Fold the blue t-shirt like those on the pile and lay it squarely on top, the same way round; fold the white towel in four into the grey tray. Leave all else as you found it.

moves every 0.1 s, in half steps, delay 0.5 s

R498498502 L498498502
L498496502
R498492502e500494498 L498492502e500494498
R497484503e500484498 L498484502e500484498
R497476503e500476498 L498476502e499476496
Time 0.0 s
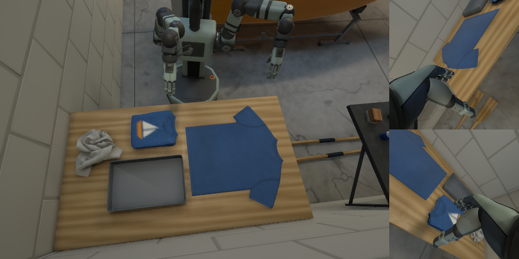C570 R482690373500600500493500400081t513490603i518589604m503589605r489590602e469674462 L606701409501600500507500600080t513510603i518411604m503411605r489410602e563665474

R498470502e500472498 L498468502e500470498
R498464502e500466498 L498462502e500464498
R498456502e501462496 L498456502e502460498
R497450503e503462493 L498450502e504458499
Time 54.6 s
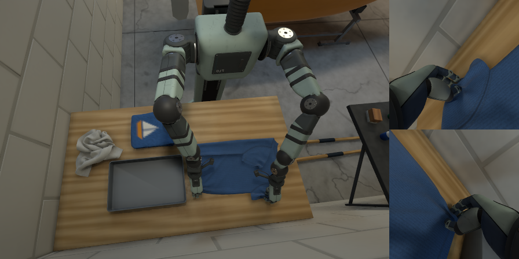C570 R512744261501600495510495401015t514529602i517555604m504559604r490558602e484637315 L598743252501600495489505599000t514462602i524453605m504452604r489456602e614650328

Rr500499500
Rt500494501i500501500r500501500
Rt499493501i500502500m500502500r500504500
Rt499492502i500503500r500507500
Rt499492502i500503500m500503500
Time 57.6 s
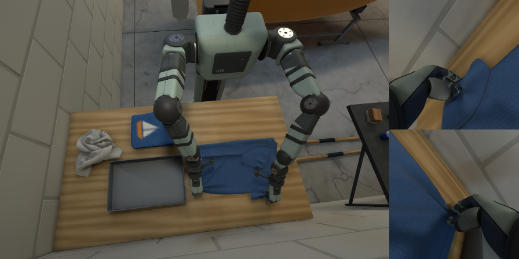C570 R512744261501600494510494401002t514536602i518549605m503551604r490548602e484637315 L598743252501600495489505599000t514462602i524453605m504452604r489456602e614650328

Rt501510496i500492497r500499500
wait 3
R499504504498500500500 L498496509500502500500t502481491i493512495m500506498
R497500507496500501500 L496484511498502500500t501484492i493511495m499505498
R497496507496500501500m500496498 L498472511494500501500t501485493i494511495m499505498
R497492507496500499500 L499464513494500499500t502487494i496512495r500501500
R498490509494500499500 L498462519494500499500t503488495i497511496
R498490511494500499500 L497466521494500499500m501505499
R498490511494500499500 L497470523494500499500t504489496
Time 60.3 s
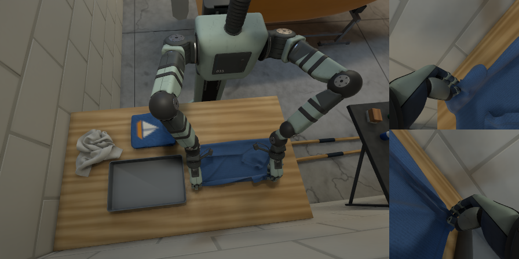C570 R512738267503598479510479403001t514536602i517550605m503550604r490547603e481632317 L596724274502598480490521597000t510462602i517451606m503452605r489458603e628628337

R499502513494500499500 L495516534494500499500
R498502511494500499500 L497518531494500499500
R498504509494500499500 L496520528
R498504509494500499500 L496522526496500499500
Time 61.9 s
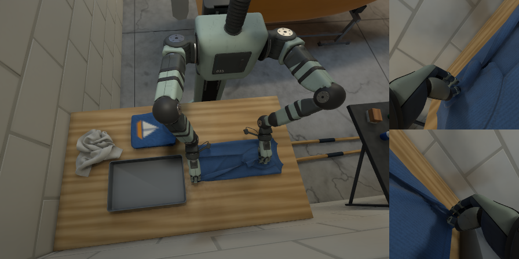C570 R511740274504593463510463408001t514536602i517550605m503550604r490547603e483637315 L593739295504593464491537593000t510462603i517451606m503451606r489458603e621639331

hold
L498500500
hold
hold
hold
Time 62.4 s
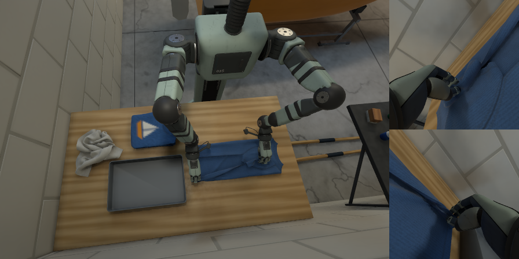C570 R511740274504593463510463408001t514536602i517550605m503550604r490547603e484637315 L593739295504593464491537593000t510462603i517451606m503451606r489458603e621639331

hold
R498498502502500502500 L501498504504500501500t504490496i500510496
R499498504506500501500m501496499 L501496506506500501500t503497499i500506498m501503499r500497500e518498508
R499498506508500500500t500505498i500494498m501497499r500501499 L499496506508500500500t502507501i500499499m500499499r500493500e525498513
R499498506509500502500t499497501i500499500m501500500r500504500 L499496504508500500500t502508502i499500500m500500499e525500513
R499498506509500502500t499489502i500504500m500504500r500507500 L499498504509500502500t502511502i499496500m500496500r500493500e523504509
R499498504511500502500t499490502i500503500m499502500r500505500 L499498506509500502500i500498500m500498500r500497500
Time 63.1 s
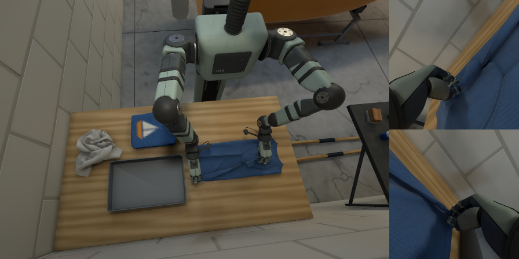C570 R511740274504593463510463408001t514536602i517550605m503550604r490547603e483637315 L593739295504593464491537593000t510462602i517451606m503451606r489458603e621640331

R499496504510500500500t499487502i500507501m499505501r500506500 L499496506508500500500t500506500i500496499m500495500r500495500
R499496504508500500500t500495501i500502501m500502501r500502500 L499496506508500500500t500501500i500499500m500499500r500498500
R499498506509500502500t500495500i500504500m500505500r500505500 L499498506508500500500t500502499i500496500m500496500r500496500
R501498506509500502500t500500499i500500499m500501500r500501500 L499496504511500502500t500501500i500498500m500498500
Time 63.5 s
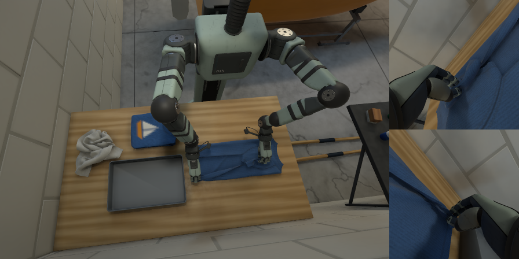C570 R511740274503595469510468406002t514535602i518550605m504550605r490548602e482636316 L593739296503595469490531595003t512467604i518451605m503451605r489452602e626639333

R501498506508500500500t500497500i500504500m500504500r500504500 L499496504511500502500t500505500i500495500m500495500r500495500
R499498506508500500500t500494500i500506500m500506500r500506500 L497496507509500502500t500508500i500493500m500493500r500492500
R498498511513500501500 L497498513513500501500i500493500m500493500
R497498515517500502500i500504500 L498498517515500501500t500505500i500495500r500495500
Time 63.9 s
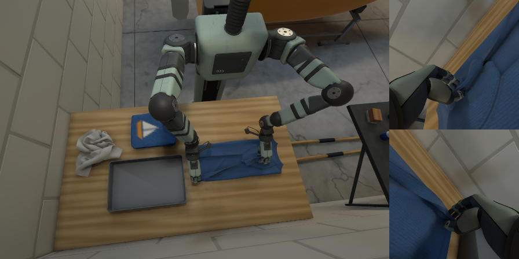C570 R511740275503597475510475404020t512523605i518555606m503555605r489555602e481634316 L593739297503597475490525596015t513475605i517448605m503447605r489447602e630640335

R496498519517500502500r500502500 L497496521516500500500
R498496519517500502500 L497496521517500502500
R498496519517500502500 L497496521517500502500
R498498519517500502500 L499498521519502502500e505492505
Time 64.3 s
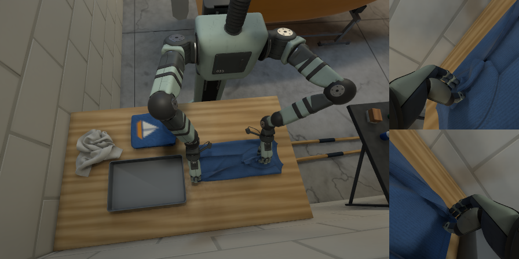C570 R511740276502598481510481402023t513521604i518557605m503557605r489557602e480632317 L593738298502598481490519598020t513477604i517444605m503444605r489444602e631638336

R498498519517500502500 L497498521519502502500e505492505
R498496519517500502500 L497496521516500500500e500492502
R497496521516500500500 L497496523515500501500
R497498521515500501500 L497496523513500501500
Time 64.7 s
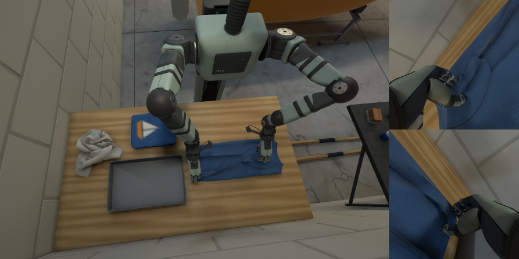C570 R510740280500600492510492401033t512516604i518562605m503562605r489562602e480629317 L592738302500600492490508599032t513483604i518438605m503438605r489437602e631636337

R497498521513500501500e492500502 L497496523513500501500
R499496521511500502500 L497498523513500501500
R499496521511500502500 L497498523511500502500
R498498519511500502500 L497496523511500502500
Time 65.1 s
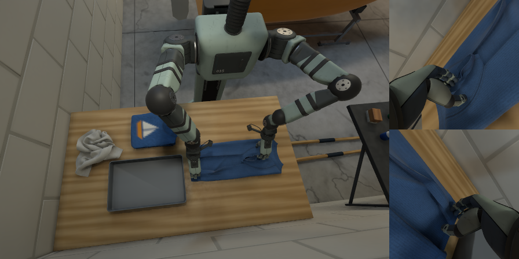C570 R510739284499600507510507401034t512516604i518562605m503562605r489563602e480626318 L592738307499600507490493599033t513484604i518438605m503438605r489437602e632634338

R498498519513500501500 L497496523513500501500
R496498519511500502500 L499498523510500500500
R497498513506500501500 L499498515506500501500
hold
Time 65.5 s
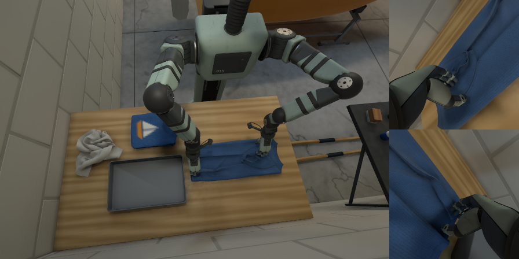C570 R509739289498599516510516402034t512516604i518562605m503562605r489563602e478625319 L591737312498599517490483598033t513484604i518438605m503438605r489437602e632632338

hold
hold
hold
hold
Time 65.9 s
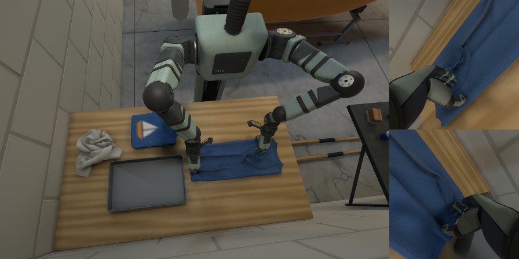C570 R509739293497597524510525404034t512516604i518562605m503562605r489563602e478624320 L591737317497597524490475596033t513484604i518438605m503438605r489437602e632631339

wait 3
R500478502498492500500 L498486484t500497500i500502500m500503500r500503500
R500458502494484499500t500499500i500501500m500501500r500501500 L497472468500500498500t500495500m500501500r500506500
R500450502493482497500 L497464460t500498500i500501500r500502500
R500454502493482497500 L497468460t500497500i500503500m500503500r500503500
R502468500494482499500i500501500 L498482447t500496500i500504500m500505500r500504500
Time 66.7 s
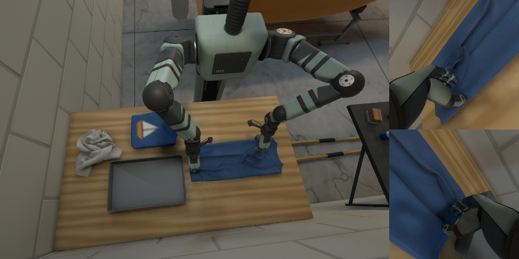C570 R509739293497597525510526404034t512516604i518562605m503562605r489563602e478624320 L591737317497597526490474596033t513484604i518438605m503438605r489437602e633631339

R503484497496484499500t500499500m500501500r500501500 L503496432i500504500r500506500
R503496497496484499500 L503506425t500496500i500504500m500505500
R503496497496482499500 L503510425t500496500i500504500m500504500
R504494499493476497500 L502522438t500500499i500501500m501500500e479534478
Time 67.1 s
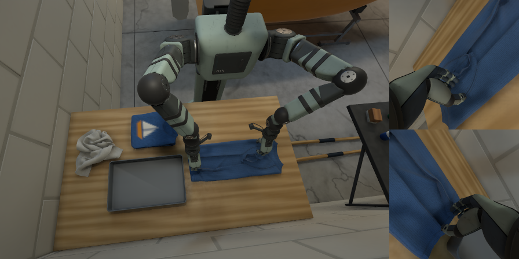C570 R509731293495598521520522405035t512516604i518563605m503563605r489564602e476618322 L591731310497597526490474596028t513480604i517440605m503439605r489441603e631627339

R506492501493472495500 L504534454t500495499i500503500m500501500e483542479
R506492501493476495500 L503532477t500499500i500501500m500501500
R504494499495480497500 L501522496t500499500m500501500
R504494499496484499500 L501516504t500493498i500504499m500503499
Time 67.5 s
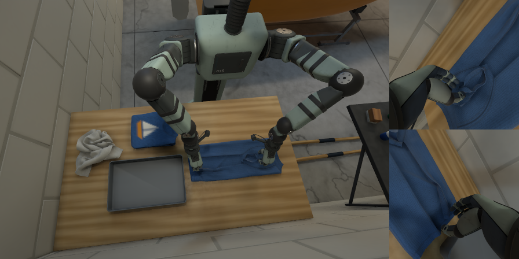C570 R510728292494598517531519407036t512515604i518564605m503564605r489564602e473615325 L591731298498597526490474596020t513477604i517444605m503444605r489446603e628627337

R504494499495484497500 L499514506t500501500i500501500m500501500
R504496501497488497500 L500510516t500498500i500502500r500503500
R502498502498492498500 L496504530t500494499i500503499m500502500r500505500
R502498502498494500500 L496498536t501490497i500505498m500503499
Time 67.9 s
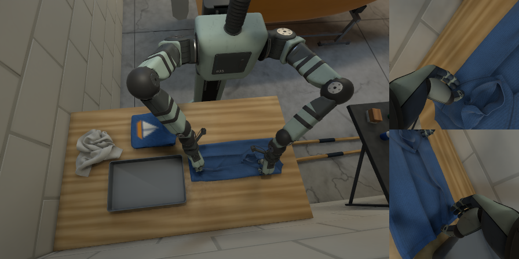C570 R511727291494599511549513414037t512515604i518564605m503564605r489564602e469615326 L592737287497597526490474596014t513473604i517447605m503447605r489447602e625634334

R500498502500494498500 L498498537t500503501i500499500m500499500r500498500
R500498500500494498500 L498498537m500498501
R500498500498494498500 L496498538m500498501
R502496500498492498500 L496500536i500498501
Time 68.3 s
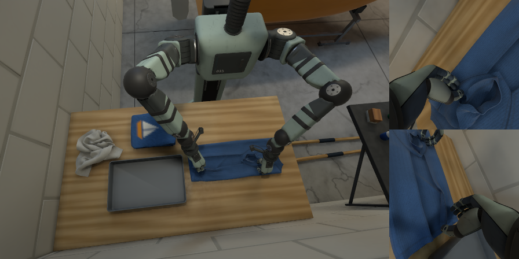C570 R512726291494599508558510419037t512515604i518564605m503564605r489564602e466616326 L591740289498597526490474596010t513471604i517449605m503448605r489448603e625636333

R500496502498492498500 L496500536
R500496502498494500500 L496500538
R502498502500494500500 L498498537
R502498500500492498500 L498498535
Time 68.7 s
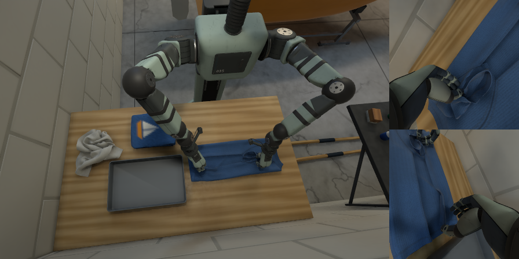C570 R512726291495600507562509422037t512515604i518564605m503564605r489564602e465616326 L591740297497597525490475596010t513471604i517449605m503448605r489448603e627635334

R502498502498492498500 L497498533e507504503
R502496502498492498500 L495500534e507506503
R502496502498492498500 L495500534
R502496500498492498500 L497498533
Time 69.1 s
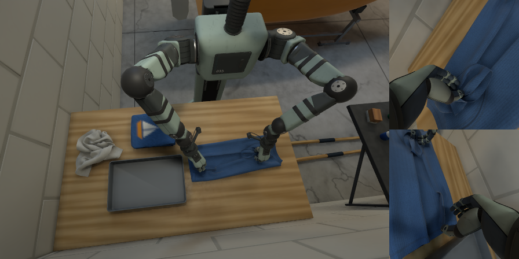C570 R512725290495600505566508425037t512515604i518564605m503564605r489564602e464616327 L590740304498597525490474596013t513473604i517447605m503447605r489447603e628634335

R502498500498492498500 L497498533
R502498502500492498500 L497498533
R500496502500492498500 L495496534t500502500i500499500m500499500r500499500
R502496500497490497500 L495482524498500498500t500503500i500498500m500498500r500498500
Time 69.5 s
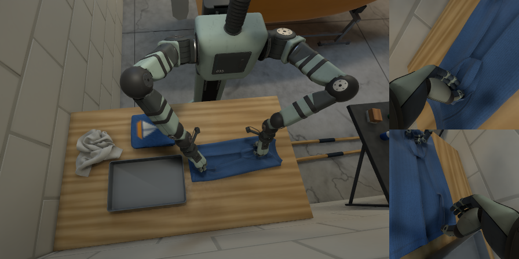C570 R513725290496600504570506429037t512515604i518564605m503564605r489564602e464617327 L589740311497597525490474596013t513473604i517448605m503448605r489447603e629634336

R502496500495486497500 L493466514496500499500t500502500i500499500m500499500r500499500
R502496500497484497500 L492458508494500499500t500504500i500497500m500497500r500496500
R502494500497484497500 L492460508494500499500i500497500m500497500
R502496502497490497500 L495476505496500499500
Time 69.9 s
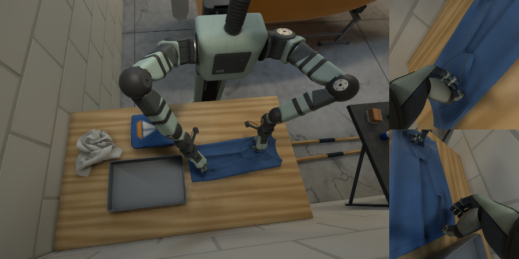C570 R513725290497600503575505433037t512515604i518564605m503564605r489564602e463617327 L589740318498597525490475596013t513473604i517448605m503448605r489447603e629633336

L498490502t500501500
hold
hold
L500500502
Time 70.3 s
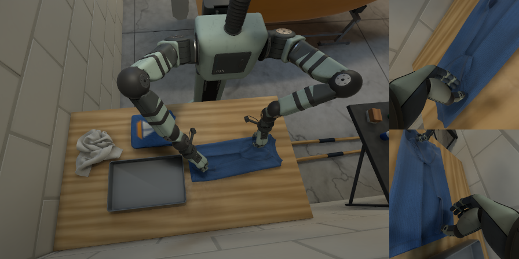C570 R514724289499600500581501441037t512515604i518564605m503564605r489564602e461618327 L587733320498598522490478597018t513476604i518445605m503445605r489445603e628628337

hold
hold
hold
hold
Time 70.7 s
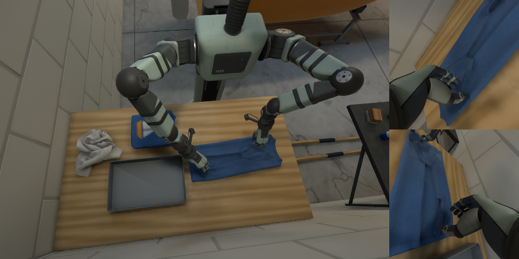C570 R514724289500600499583500444037t512515604i518564605m503564605r489564602e460619328 L587731320498598521490479597022t513478604i518443605m503443605r489443603e627626337

R501498496500490500500t500499500i500501500r500501500 L479492497496514501500t500501500i500499500m500499500r500499499
R502498489500482502500m500501500 L457486491494528501500e495502495
R501498485500480502500 L448484489494532501500t500503500i500498500m500498500r500498500
R501498485500480500500t500498500i500501500r500501500 L450486489492532502500t500501500i500499500r500499500
R501498485500478500500i500501500m500501500 L450486489492532502500t500503500i500497500m500497500r500497500
R501498485500478500500i500502500m500501500r500501500 L448484489493534504500t500501500i500499500m500499500r500499500
R503496487500480500500i500501500 L450484489495534503500t500503500i500497500m500497500r500497500
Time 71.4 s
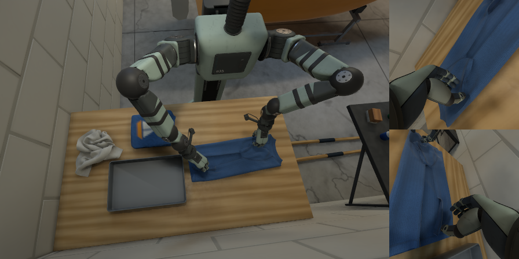C570 R514724289500600500584500446037t512515604i518564605m503564605r489565602e460619327 L585731320499598520493480598022t513478604i518443605m503443605r489442602e626626337

R501498487500480500500i500501500m500501500r500501500 L450484489494532501500t500501500i500499500m500499500r500499500
R501498485500480500500r500501500 L450484489492532502500t500504500i500497500m500497500r500497500
R501498485500480500500t501499500i500501500m500501500r500501500 L450484489493532504500t500501500i500499500m500499500r500499500
R502500489500482500500 L449492493495532503500t500503500i500497500m500497500r500497500
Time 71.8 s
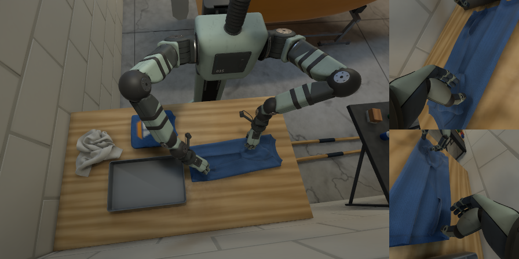C570 R514724285499600500591501460039t512513604i518565605m503565605r489566602e462620326 L574728317502599515517485597026t512480604i518441605m503441605r489441602e623625336

R501502494500486500500r500501500 L448498497497532503500t500501500i500499500m500499500r500499500
R499502496500488498500t500499500 L445502500498534502500t500503500i500498500m500498500r500498500e485522487
R497504497500488498500i500501500m500501500 L444502498499534504500t500501500
R499504496500488500500 L444502498497534505500t500502500i500498500m500498500r500498500
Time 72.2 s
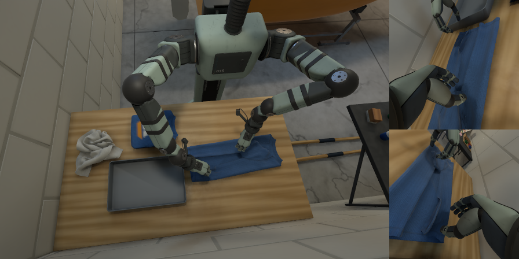C570 R514723282499600500597501474041t512513604i518566605m503566605r489566602e464622324 L563724314504599509541490591031t512482604i518439606m503439606r489438602e621625335

R499504496500488500500t500499500r500501500 L444502498497534503500i500499500m500499500
R500504498500488500500 L444502498497532503500t500502500i500498500m500498500r500498500
R499504496500488500500 L444502498499532504500i500499500m500499500
R499502496500488498500 L444502498499534504500t501502500i500498500m500498500r500498500
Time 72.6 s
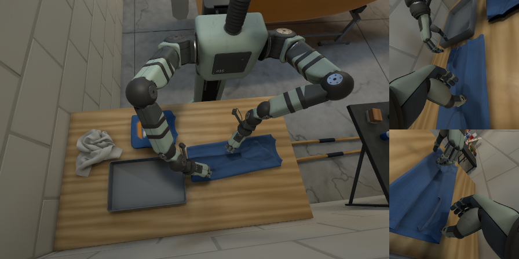C570 R514724279500600500599500485042t513512604i518567605m503567605r489567602e466624322 L552724312504600506562493578035t512484604i518437606m503437606r489436602e618627333

R499504496500488498500i500501500 L445502500497534503500i500499500m500499500r500499500
R499504496500490500500 L447502500497532503500t500502500i500498500m500498500r500498500
R499502496500490500500t500499500m500501500r500501500 L444500498497532505500r500499500
R500502498500488500500 L444502498499534504500t500502500i500498500r500498500
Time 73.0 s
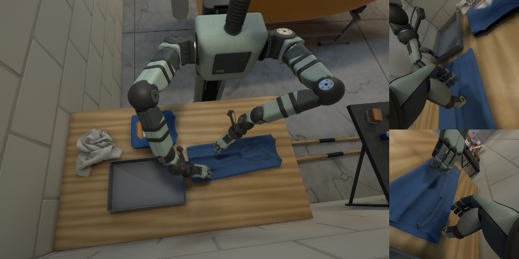C570 R514725278500600500600500494044t513511604i518567605m503568605r489568602e467626321 L540725311503600503580495560038t512486604i518435606m503435606r489434602e612630330

R499506496500488500500 L446506498498532502500
R500518498500490498500 L451520499499526504500e461534492
R498532500500494498500 L452536499499520504500e461548492
R496538501500496498500 L452544499499516504500e460554495
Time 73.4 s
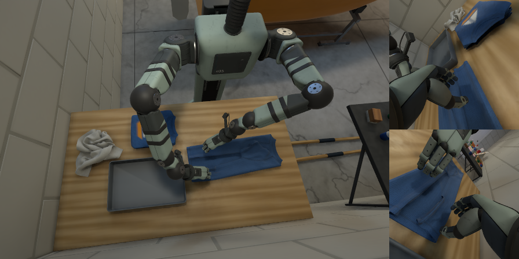C570 R513726277501600501600499503045t513511604i518568605m503568605r489568602e468629320 L528725310502600502592498539042t513488604i518433606m503433606r489433602e604632328

R497536503500496498500 L457542500497514505500e456550498
R498522502 L474526502499508504500
R501506504
hold
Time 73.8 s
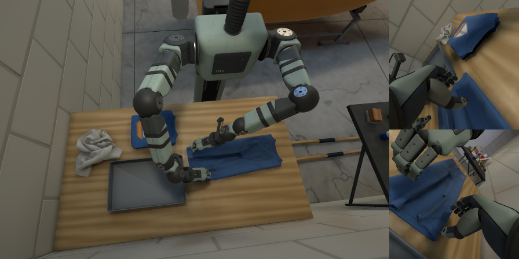C570 R513728276502600501599498511046t513510604i518568605m503568605r489569602e470633319 L516728310500600501599500517045t513490604i518432606m503432606r489431602e595637327

L503498503
hold
hold
R502508502 L502508502
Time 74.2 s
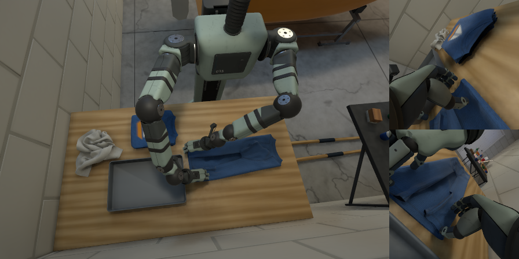C570 R512736275503600501599497514046t513510604i518568605m503569605r489569602e470639317 L507736309497600500600503507045t513490604i518432606m503432606r489431602e587646326

R504516501 L502516502
R506520501 L502522502498500500500
R506520501500500498500 L502520502
hold
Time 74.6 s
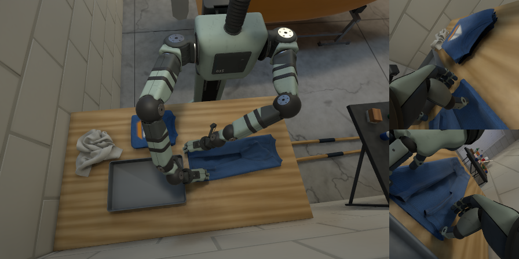C570 R512736276503600501599497514046t513510604i518568605m503569605r489569602e470639317 L507736309496600500600504507045t513490604i518432606m503432606r489431602e587646326

R500502502 L503502503
hold
R501498504
hold
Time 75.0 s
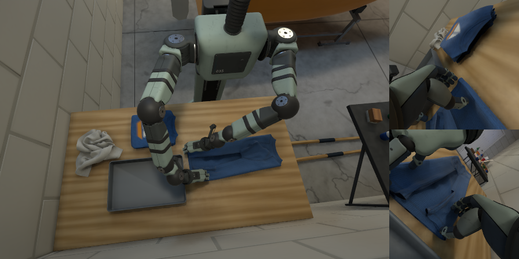C570 R512739275503600501599497514046t513510604i518568605m503569605r489569602e471642317 L507739309496600500600504507045t513490604i518432606m503432606r489431602e586649326

hold
hold
L504498501
hold
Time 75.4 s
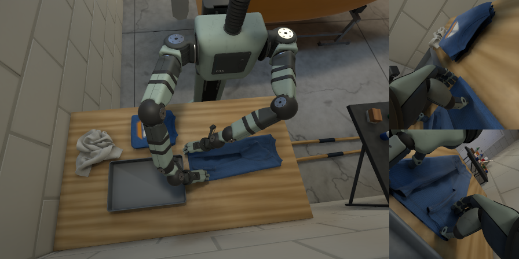C570 R513741275504600501599496514046t513510604i518568605m503569605r489569602e471644316 L507741309496600500600504507045t513490604i518432606m503432606r489431602e586650326

hold
hold
R502500502 L500500502
R502502502 L500502502
R503504503 L501504504
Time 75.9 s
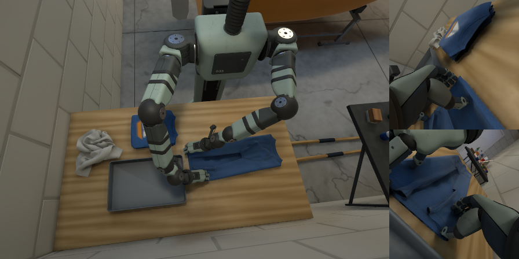C570 R513741276504600501599496514046t513510604i518568605m503569605r489569602e471644316 L507741309496600500600504507045t513490604i518432606m503432606r489431602e586650326

hold
R501502504 L502502502
L502502502
R500502502 L500502502
R502502502 L500502502
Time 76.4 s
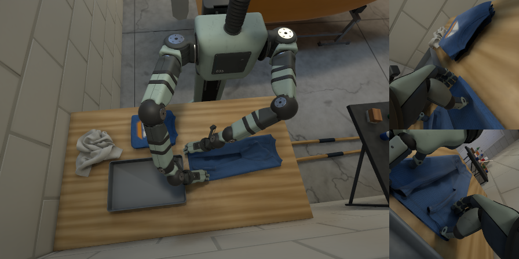C570 R513741275504600501599496514046t513510604i518568605m503569605r489569602e471644316 L507741309496600500600504507045t513490604i518432606m503432606r489431602e586650326

R503504503
L502502502
R501502504 L502504502
R500502502
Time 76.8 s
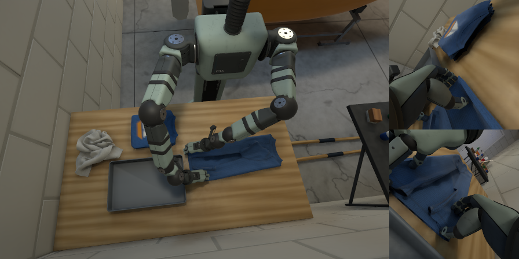C570 R513742276504600501599496514046t513510604i518568605m503569605r489569602e471645316 L507742309496600500600504507045t513490604i518432606m503432606r489431602e586650326

R500504502t500503500i500499500m500499500r500497500 Lt500498500i500501500m500501500r500503500
R503504503t501508500i500496500m500498500r500494500 L502504502t500493500i500503500m500502500r500507500
R503504503t501513499i499493500m500496500 Lt500489499i500506499m500504499
Rt501514498i499492499m500496499r500495500 Lt500489499
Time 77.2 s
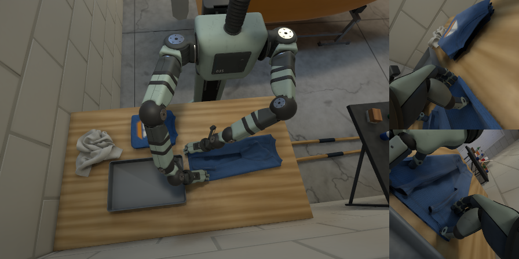C570 R513743276504600501599496514046t512510604i518568605m503569605r489569602e471646316 L507743309496600499600504507045t513490604i518432606m503432606r489431602e586651326

Rt501514498i500491499m500494499r500496500 Lt501485498i500508499m500505499r500503500
R500504502t501507499i500494499r500495500 L501504504t501491499i500505500m500504500r500504500
R500504502t500502500m500496500r500495500 L501504504t501492499i500505500m500505500r500504500
Ri500498500m500497500r500495500 L503504503t500497500m500504500r500505500
